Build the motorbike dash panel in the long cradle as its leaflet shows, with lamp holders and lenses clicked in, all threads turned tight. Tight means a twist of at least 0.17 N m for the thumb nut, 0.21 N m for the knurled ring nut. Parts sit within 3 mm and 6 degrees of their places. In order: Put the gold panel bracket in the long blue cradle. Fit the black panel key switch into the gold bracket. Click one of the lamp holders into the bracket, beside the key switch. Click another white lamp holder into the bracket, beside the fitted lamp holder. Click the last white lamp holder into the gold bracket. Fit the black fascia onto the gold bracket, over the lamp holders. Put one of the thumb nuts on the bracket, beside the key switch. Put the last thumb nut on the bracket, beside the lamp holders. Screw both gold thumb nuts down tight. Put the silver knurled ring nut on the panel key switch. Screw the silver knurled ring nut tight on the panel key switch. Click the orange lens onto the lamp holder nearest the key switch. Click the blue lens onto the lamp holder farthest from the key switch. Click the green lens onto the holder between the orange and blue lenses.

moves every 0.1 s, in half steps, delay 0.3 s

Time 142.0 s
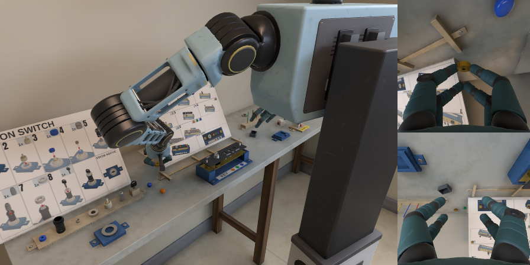C526 R569627540462584539428500430063t518460631i519540631m481539631r481461631e655572480 L460643483483579559404500472018t519517631i519483631m481493627r481507628e459561384

L637460459500490500500
L634452489500490500500
L616446529500490500500
L595450556500492500500
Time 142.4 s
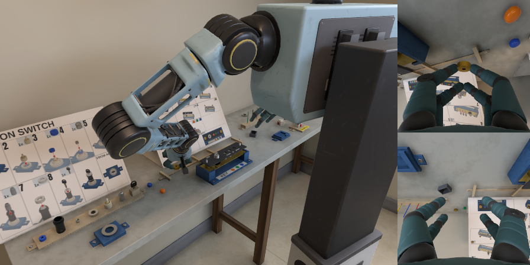C526 R569627540462584539428500430063t518460631i519540631m481539631r481461631e655572480 L481639472480579558405500468018t519517631i519483631m481493627r481507627e462564377

L564472558500494500500t500493498i500512496m500501500r500499500
L539498540t500496499i500508498m500497502r500503502
L518510519t500497499i500506498m500496502r500504502
L507508507
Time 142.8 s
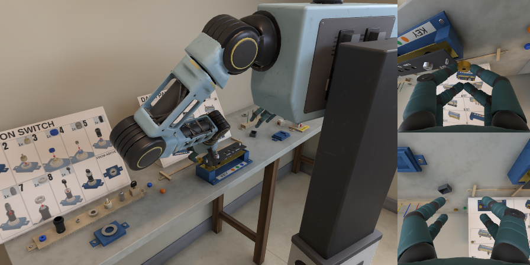C526 R569627540462584539428500430063t518460631i519540631m481539631r481461631e655572480 L500632472477579557407500463017t519517631i519483631m481493627r481507627e469573383

Li500507498
Lt500496499
L500500497
hold
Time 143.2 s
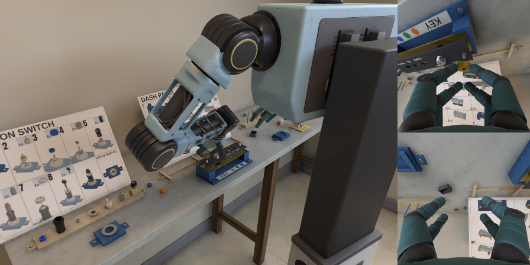C526 R569627541462584539428500430063t518460631i519540631m481539631r481461631e655572480 L507631479476579556408499461019t519518631i519483631m481490629r481510629e474578388

L500500497
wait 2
L500504497501500499500
L501510496501498499500
L501512496
L501510496
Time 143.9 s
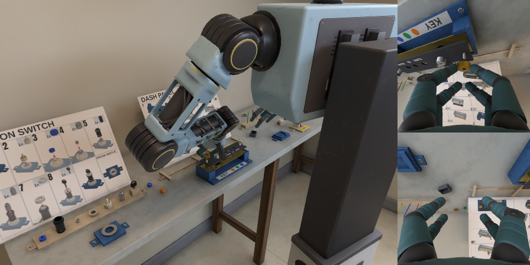C526 R569627541462584539428500430063t518460631i519540631m481539631r481461631e655572480 L507631479476579556408500461019t519518631i519483631m481490629r481510629e474578388

L500508497
L500506497
L500506497
L501506499
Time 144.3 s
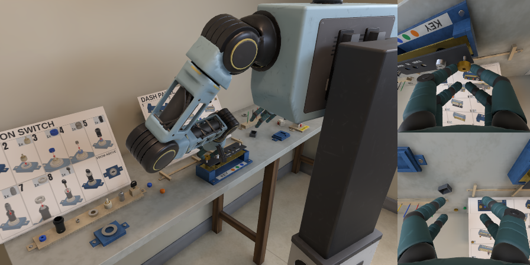C526 R569627541462584539428500430063t518460631i519540631m481539631r481461631e655572480 L507633479476579556408501460019t519518631i519483631m481489629r481510629e474578388

hold
hold
hold
L500498497
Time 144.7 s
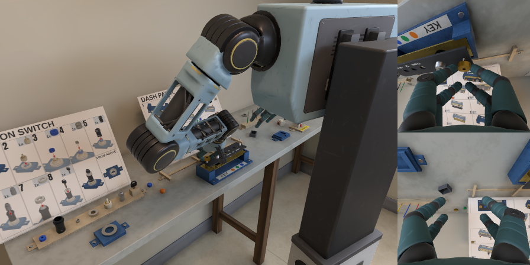C526 R569627541462584539428500430063t518460631i519540631m481539631r481461631e655572480 L507634479476579556408500460019t519518631i519483631m481489629r481510629e474578388

hold
hold
hold
hold
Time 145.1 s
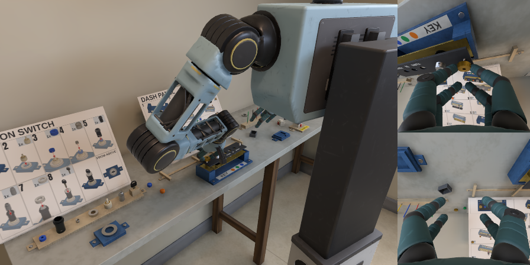C526 R569627541462584539428500430063t518460631i519540631m481539631r481461631e655572480 L507634479476579556408500460019t519518631i519483631m481489629r481510629e475578388

L500502497
L500502497501500501500
L500504497
L500504497
hold
L500502497
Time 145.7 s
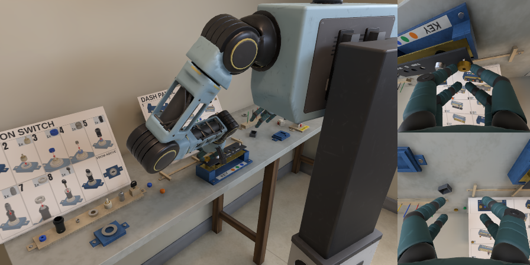C526 R569627541462584539428500430063t518460631i519540631m481539631r481461631e655572480 L507635479476579556408500460019t519518631i519483631m481489629r481510629e475578388

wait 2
Lt500498499i500503499
L501500499t501500500i500499500
L501498499t500502500i500498500m500498500r500502500
Lt500504500i500496500m500495500r500505500
Lt500507500i500493500m500490501r500510501
Lt500505500i500495500m500490501r500510501
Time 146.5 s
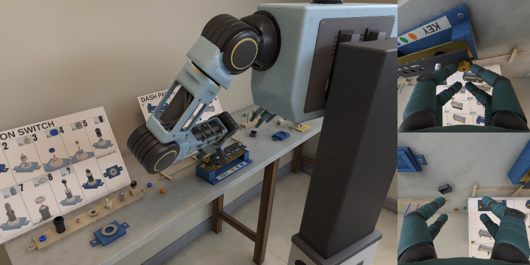C526 R569627541462584539428500430063t518460631i519540631m481539631r481461631e655572480 L507635479475579557408500460020t519519631i519482632m481489629r481510629e475578388

Lt500501500m500492501r500508501
L500496497r500505501
L500480497
L500466497
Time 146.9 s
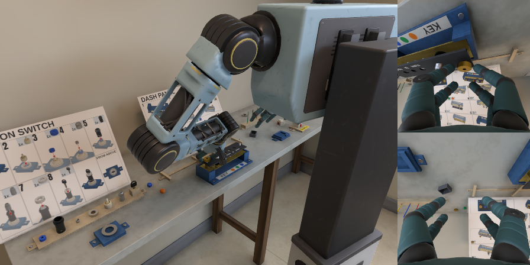C526 R569627541462584539428500430063t518460631i519540631m481539631r481461631e655572480 L507635479475579557408500460032t519525631i519476632m481480630r481519630e475579388

L500466500
Lm500499500
hold
L500498497
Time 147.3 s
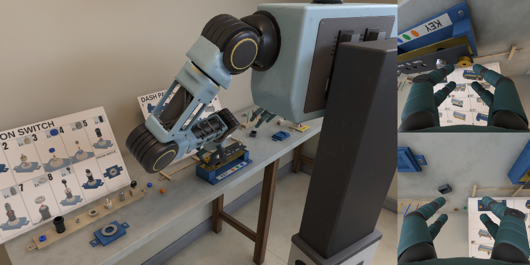C526 R569627541462584539428500430063t518460631i519540631m481539631r481461631e655572480 L507632479476579557408500460031t519523631i519476632m481478631r481523631e474578387

hold
R503496497t500506500i500494500m500494500r500506500 L499498499500502500500
R515488498499508504500t500512500i500488500m500488500r500512500 L492486506500506500500
R528478499499518510500t500512500i500488500m500488500r500512500 L478474518497516500500
R535478500495536520500t500512500i500488500m500488500r500512500 L457476536494534500500
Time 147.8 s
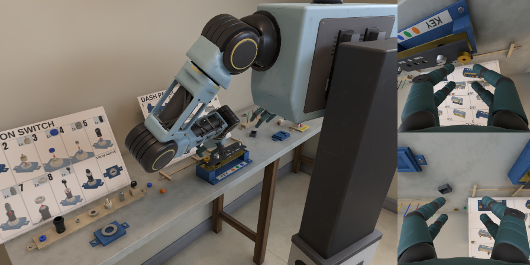C526 R569627541462584539428500430063t518460631i519539631m481539631r481461631e655572480 L507630479475579557408500460031t519523631i519476632m481477631r481523631e474578388

R538486499493550529500t500512500i500488500m500488500r500512500 L438486551490550499500
R540494498492562536500t500512500i500488500m500487500r500512500 L424494561489558498500
R544496499493566537500t500512500i500488500m500487500r500512500 L423496562490558496500
R550496499493568537500t500501500i500497499m500496499r500503499e501530412 L433496553493550496500
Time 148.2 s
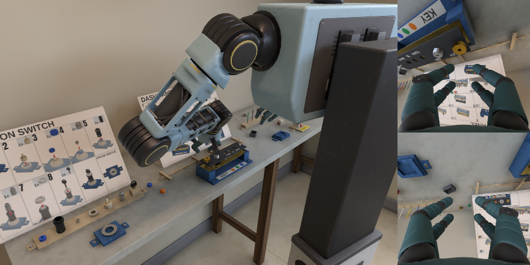C526 R573624541461582542420493440035t518475631i519526631m481526631r481474631e659571478 L503627483482580557404499472031t519523631i519476632m481477631r481523631e470575389

R552496499493568537500t500506498i500490497m500490497r500510497e491532406 L448494540496538499500
R555498499493568537500t500501499i500497499m500497499r500503499e479534403 L469496523497522500500
R555498499493568537500t500507498i500491497m500491497r500509497e470534405 L486496509
R555498499493568537500t500509497i500487495m500487495r500513495e461532409
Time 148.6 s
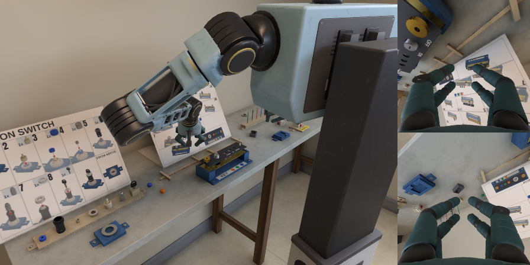C526 R580623541462576552408474470013t518486631i519516631m481515631r481485631e662574466 L492627492500583555400500501031t519523631i519476632m481477631r481523631e461565394

R554498500493568537500t500499501i500501501m500500501r500499501e452532413
R552498499492566536500t500501500i500496499m500496499r500504499e442528418
R552498499492566536500t500497502i500504503m500503502r500497502e432528426
R551496500492568536500t500503499i500496499m500495498r500505499e427524432
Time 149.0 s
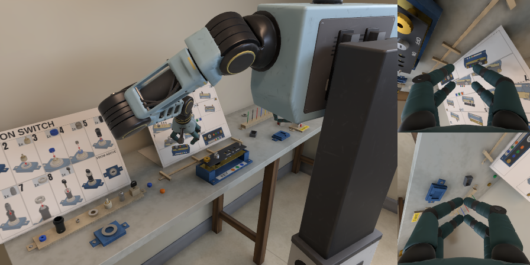C526 R590622541469571564414451513000t518493629i519506628m481506628r481493628e658579450 L488626495506584554401500511031t519523631i519476632m481477631r481523631e459562396

R552496502493568537500t500499500i500501501m500499500r500500501e422522440
R552496502493568537500t500505498i500493497m500492497r500508497
R552496502493568537500t500498502i500504502m500504502r500497502 L501500499
R551496500492566536500
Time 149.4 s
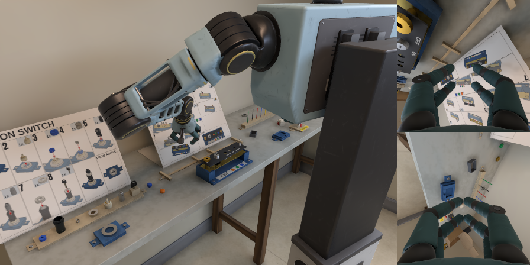C526 R598622542479569569435437542001t518491630i519507629m481507629r481492629e648584437 L488627495506584554401500511031t519523631i519476632m481477631r481523631e459562396

R548496500493564534500
R540496501494552530500
R531498501496540523500r500499500
R518498500496524513500
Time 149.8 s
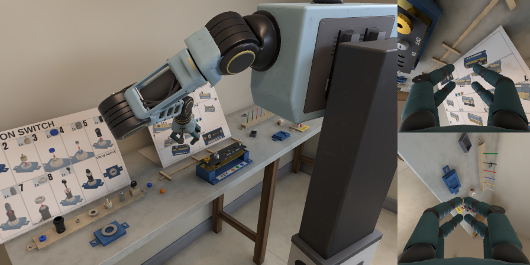C526 R609622542494569572476429566003t518490631i519509630m481509631r481491631e634586429 L488627495506584554401500511031t519523631i519476632m481477631r481523631e459562396

hold
hold
hold
hold
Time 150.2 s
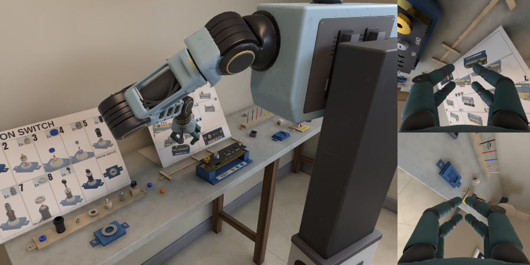C526 R614621543501571571501429571004t518489631i519510631m481510631r481490631e625588428 L488627495506584554401500511031t519523631i519476632m481477631r481523631e459562396

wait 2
B500499506
B500496516
B499493529
B499491540
B499489551
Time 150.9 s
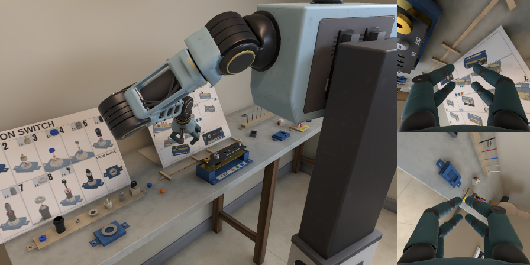C526 R614621543501571570502430571005t518489631i519510631m481510631r481490631e624588428 L488627495506584554401500510031t519523631i519476632m481477631r481523631e459562396

B499486560
B499484569
B499483575
B499482579
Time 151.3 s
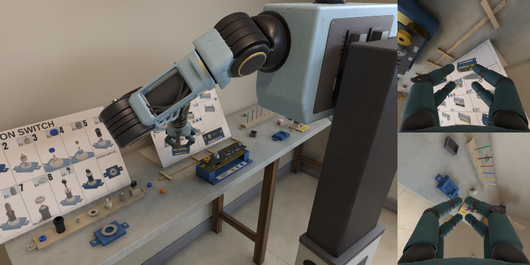C526 R604621547495571570495430571005t518489631i519510631m481510631r481490631e625588435 L483627488501584554400500501031t519523631i519476632m481477631r481523631e464562385

B498482581
B498481582
B499482581
B499482579
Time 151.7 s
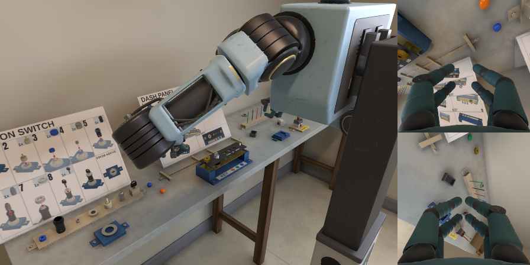C526 R578621553479571567479430568005t518489631i519510631m481510631r481490631e624588448 L473627468488584553402500479031t519523631i519476632m481477631r481523631e477562365

B499484574
B499485567
B499487558
B499488549
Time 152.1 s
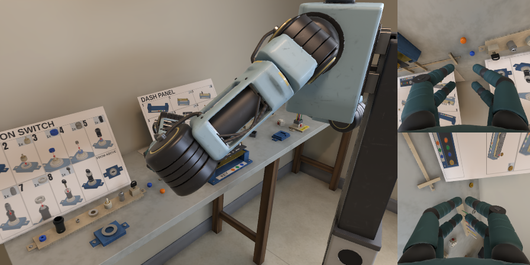C526 R554621553466571562466430562005t518489631i519510631m481510631r481490631e619588462 L469626449478584550409500459031t519523631i519476632m481477631r481523631e496562347

B499491538
B499494527
B500497515
hold
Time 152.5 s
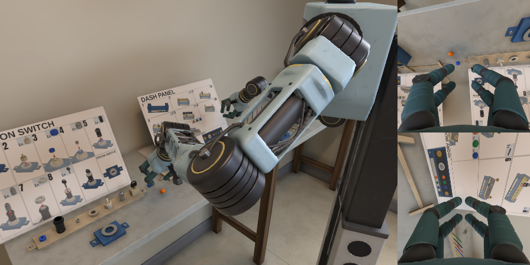C526 R530621549454571553454430554005t518489631i519510631m481510631r481490631e614588471 L468627430468584544419500442031t519523631i519476632m481477631r481523631e512562337

hold
hold
hold
hold
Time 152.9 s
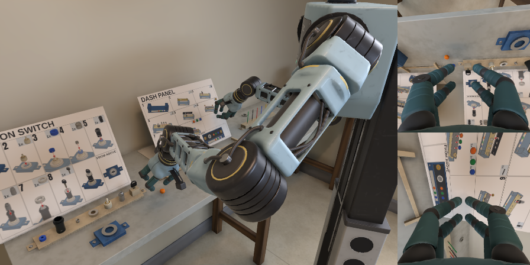C526 R524621547451571551451430551005t518489631i519510631m481510631r481490631e612588474 L468627425466584542422500437031t519523631i519476632m481477631r481523631e518562334

R503478521
R501458544
R504434573
R516428593500498500500
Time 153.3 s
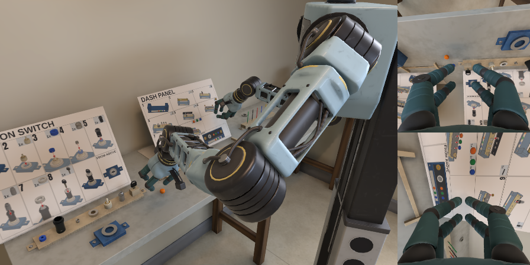C526 R524621547451571551451430551005t518489631i519510631m481510631r481490631e612588474 L468627425466584542422500437031t519523631i519476632m481477631r481523631e517562334

R541446607
R567476611
R582522606
R577556597
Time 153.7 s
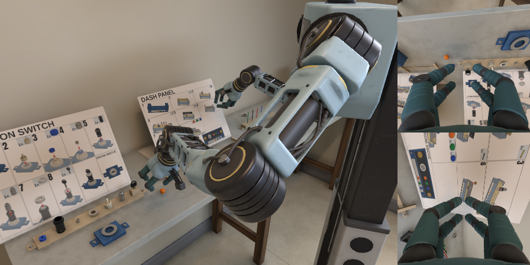C526 R525612557451571551451430551005t518489631i519510631m481510631r481490631e610589483 L468627425466584542422500437031t519523631i519476632m481477631r481523631e517562334

R547582580501500501500
R512590565
R487578545
R477558528501498499500
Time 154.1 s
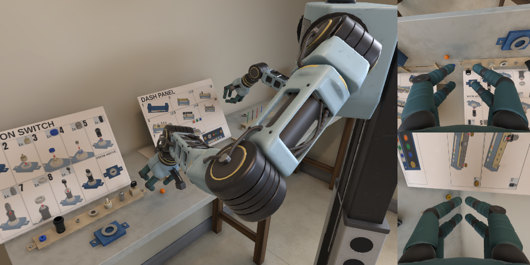C526 R537615578451571550450430551005t518489631i519510631m481510631r481490631e615587494 L468626425466584542422500437031t519523631i519476632m481477631r481523631e518562334

R482534514
hold
hold
R501500499
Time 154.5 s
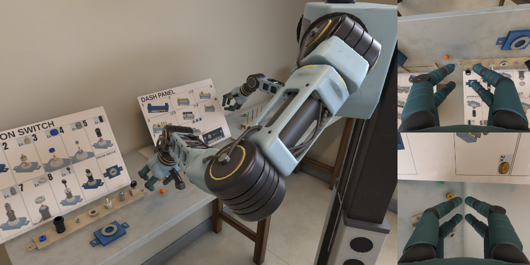C526 R536627586450571550450429550005t518489631i519510631m481510631r481490631e613587499 L468627425466584542422500437031t519523631i519476632m481477631r481523631e517562334

hold
hold
R501500499
hold
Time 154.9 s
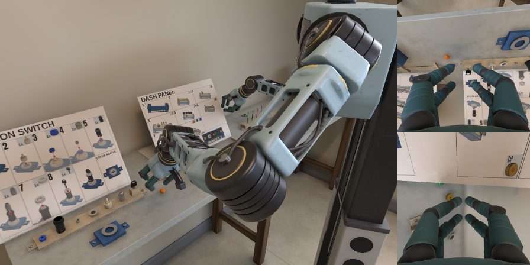C526 R535629586450571550450429550005t518489631i519510631m481510631r481490631e612587500 L468627425466584542422500437031t519523631i519476632m481477631r481523631e518562334

hold
hold
hold
R500498497
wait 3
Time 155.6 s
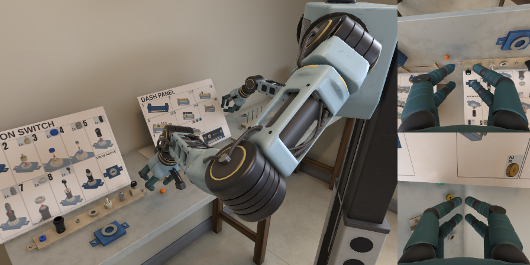C526 R535629586450571550450429550005t518489631i519510631m481510631r481490631e612587500 L468627425466584542422500437031t519523631i519476632m481477631r481523631e518562334

R495498485
R489498474
R483498468
R480498471
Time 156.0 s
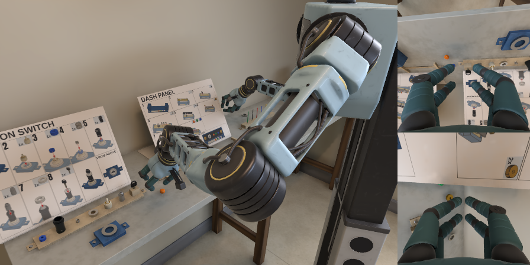C526 R535629586450571550450429550005t518489631i519510631m481510631r481490631e611587500 L468627425466584542422500437031t519523631i519476632m481477631r481523631e518562334

R480498474
R480498477
R479498478
R479498478
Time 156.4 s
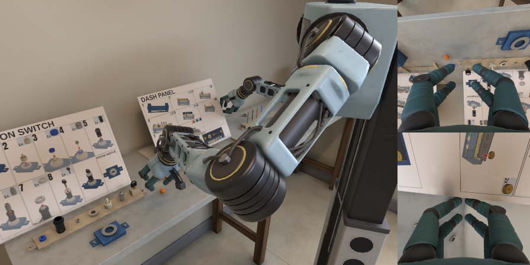C526 R532629582450571550450429550005t518489631i519510631m481510631r481490631e610588497 L468627425466584542422500437031t519523631i519476632m481477631r481523631e518562334

R479498476
R480498477
R480498477
R482498478i500501500
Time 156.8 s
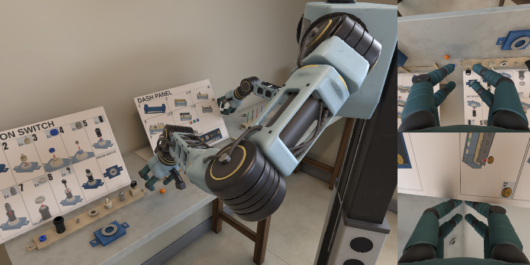C526 R528629578450571550450429550005t518489631i519510631m481510631r481490631e608589495 L468627425466584542422500437031t519523631i519476632m481477631r481523631e518562334

R486498485
R497498494
R516498509
R532498524
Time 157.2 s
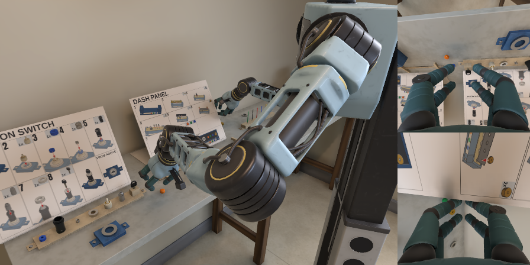C526 R525629574450571550450429550005t518489631i519510631m481510631r481490631e606590492 L468627425466584542422500437031t519523631i519476632m481477631r481523631e518562334

R540496531
R537496528
R525498517
hold
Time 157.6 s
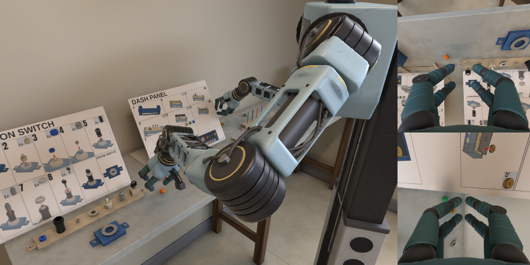C526 R527628576450571550450429550005t518489631i519511631m481510631r481490631e607590493 L468627425466584542422500437031t519523631i519476632m481477631r481523631e518562334

hold
hold
hold
R500490508504494493500t500494500i500505500m500506500r500494500
